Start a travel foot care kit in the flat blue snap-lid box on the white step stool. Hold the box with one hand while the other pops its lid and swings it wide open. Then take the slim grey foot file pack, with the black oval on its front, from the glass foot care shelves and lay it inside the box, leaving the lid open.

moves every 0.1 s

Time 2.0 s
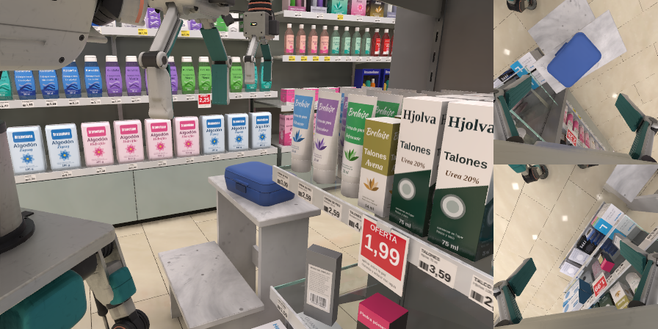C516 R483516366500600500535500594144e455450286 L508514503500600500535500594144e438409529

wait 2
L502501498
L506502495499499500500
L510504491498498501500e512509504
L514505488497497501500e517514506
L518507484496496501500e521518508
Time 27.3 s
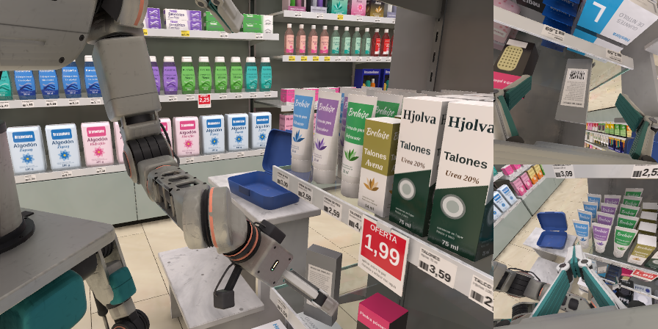C516 R494486384548555568581500442000e428412273 L524600392558571540443500582144e445552439

hold
L507504508500498500460
L514508515499496501460
L521510521499496501460
L522510521499497501460
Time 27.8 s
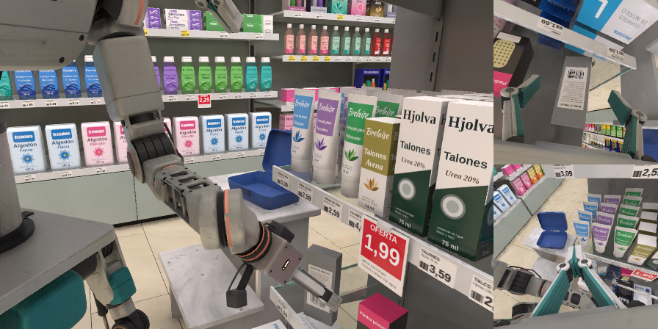C516 R494486384548555568581500442000e428412273 L529602396556571542440500580109e447551440

L522509519500498500500e517497512
L520507516
L515505511
hold
hold
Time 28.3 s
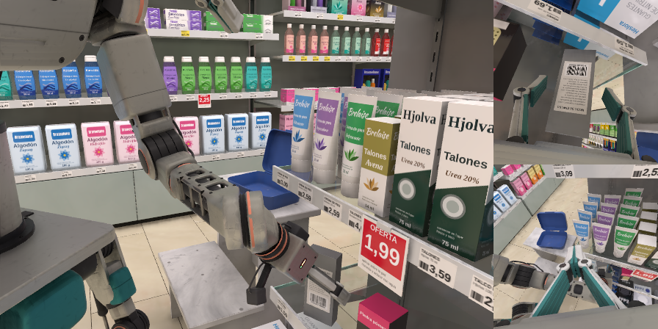C516 R494486384548555568581500442000e428412273 L535605401556571543439500579102e453550443

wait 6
L500499500
hold
hold
hold
L500500500500500500460
L500500500500500500460
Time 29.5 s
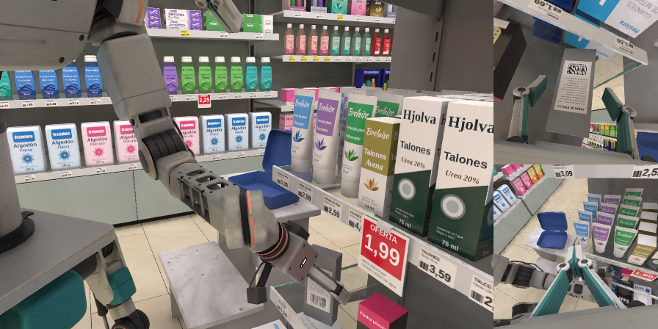C516 R494486384548555568581500442000e428412273 L535604401556571543439500579102e453550444

L500500500500500500460
hold
L500500500500500500460
L500500500500500500460
L500500500500500500490
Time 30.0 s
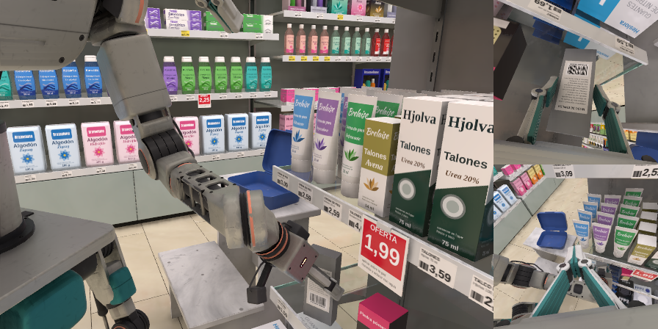C516 R494486384548555568581500442000e428412273 L535604401556571543439500579065e453550444

L500500500500500500490
L500499500500500500490
L497490501
L495481502
L495481502
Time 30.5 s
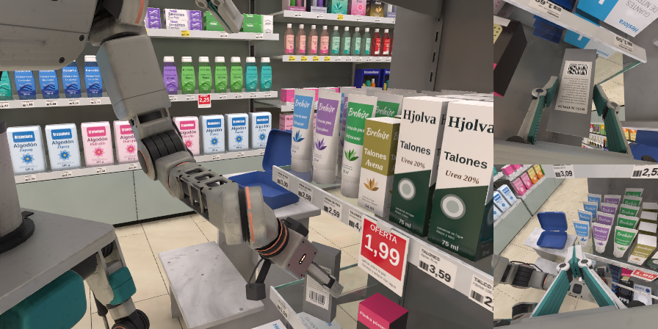C516 R494486384548555568581500442000e428412273 L534602401556571542439500579065e451551444

L497488501
hold
hold
hold
hold
hold
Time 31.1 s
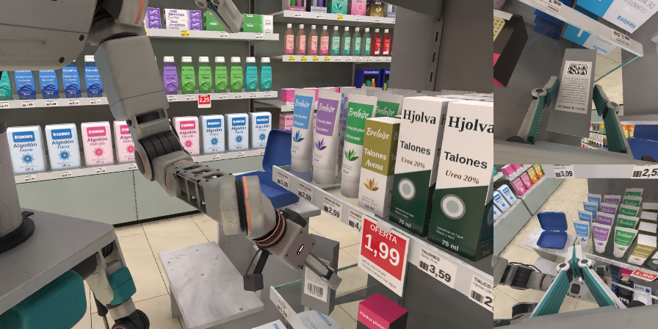C516 R494486384548555568581500442000e428412273 L534599402556571543439500579065e450551444

L487493506
L473486512e476509515
L458478520497500501500e462512524
L452475526494500501500e455512530
L454477530488499504500e453510536
